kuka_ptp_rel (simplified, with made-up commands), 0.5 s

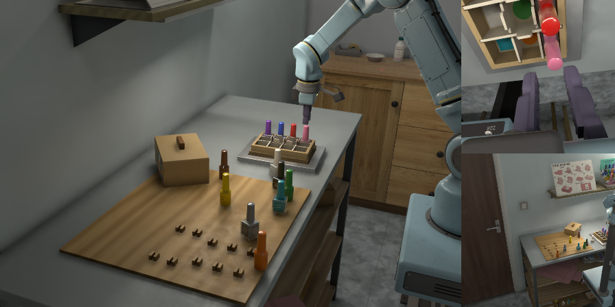R joints 30 33 0 102 -15 52 -46, 500 -253 120, -1 -2 -100, 8 -100 2, 23. Torso joints 536. Base. Camera 186 1133 634, 34 -85 -41, -93 -37 2

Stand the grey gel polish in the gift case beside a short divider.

PTP_REL {A1 -13.19, A2 -6.60, A3 -1.02, A4 8.21, A5 1.55, A6 -1.50, A7 18.37}
GRIP(28.1)
